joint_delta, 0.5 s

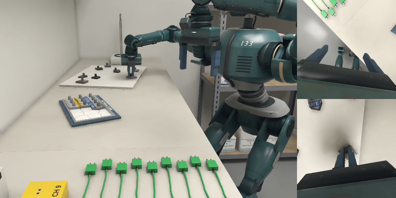R joints 71 111 -74 114 -105 99 121, 219 -600 42, -20 -35 -91, -88 48 1, 11. L joints 126 27 -105 81 -59 98 -128, 481 129 226, 0 0 -100, 0 -100 0, 110. Torso joints 244. Base. Camera 1087 655 391, -59 -74 -31, -78 62 0

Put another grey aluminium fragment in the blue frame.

R507483564503513553456489 B500500500
